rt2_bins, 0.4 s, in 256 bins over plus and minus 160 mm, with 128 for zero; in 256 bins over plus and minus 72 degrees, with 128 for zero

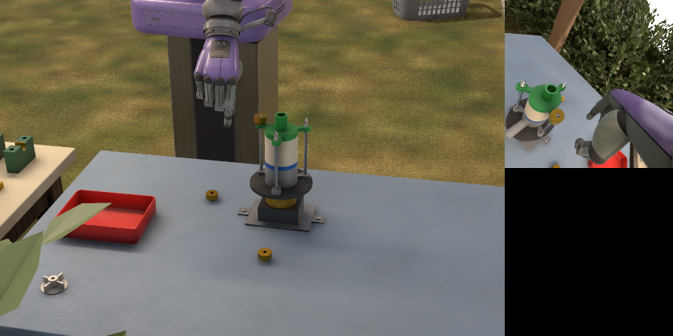R 571 310 1004, 0 0 -100, 97 25 0, 19, tips 15 21 122, 16 74 122, 6 36 87, -8 31 79, -18 32 70. Base. Camera 1735 777 1561, -83 -30 -47, -33 94 -2

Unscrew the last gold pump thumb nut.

0 129 144 147 129 128 72 203 128 128 128 128 128 128 128 128 128 128 128 128 128 128 128 128 128 128
